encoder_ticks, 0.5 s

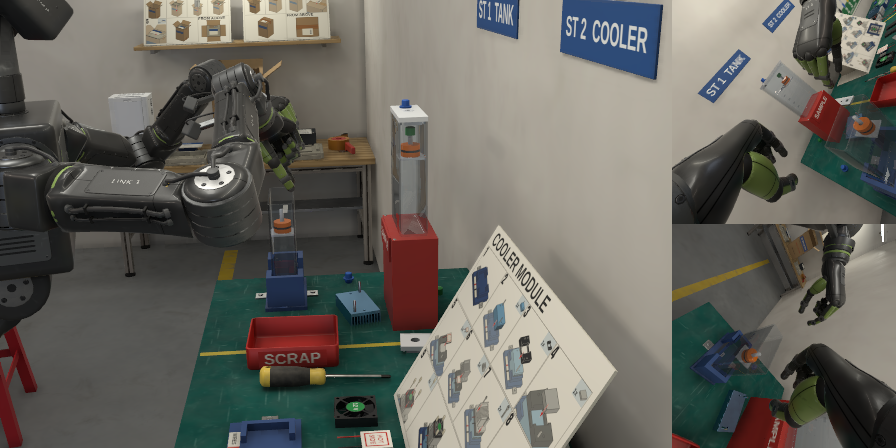R joints 88 37 -65 114 74 -74 -6, 475 -48 1039, 42 -11 -90, 26 97 1, 19, tips 15 23 124, 15 71 126, 7 43 71, -10 41 61, -22 40 56. L joints 56 46 -28 115 69 -71 -5, 519 156 1053, 43 -15 -89, -55 74 -39, 16, tips 15 -25 124, 15 -68 125, 6 -44 75, -10 -40 66, -22 -39 59. Torso joints 355. Base. Camera 177 -1364 1389, 27 91 -31, 96 -29 -3
3044,2467,1304,3350,2894,1206,1979,19,15,23,124,15,71,126,7,43,71,-10,41,61,-22,40,56,2689,2567,1726,3362,2828,1241,1994,16,15,-25,124,15,-68,125,6,-44,75,-10,-40,66,-22,-39,59,355,0,0,2048

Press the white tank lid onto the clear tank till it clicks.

2990,2660,1371,3339,3006,1234,1796,19,15,23,124,15,71,126,7,43,73,-10,40,65,-21,39,59,2689,2567,1725,3361,2828,1241,1993,16,15,-25,124,15,-69,125,6,-44,75,-10,-40,66,-22,-39,59,355,0,0,2048
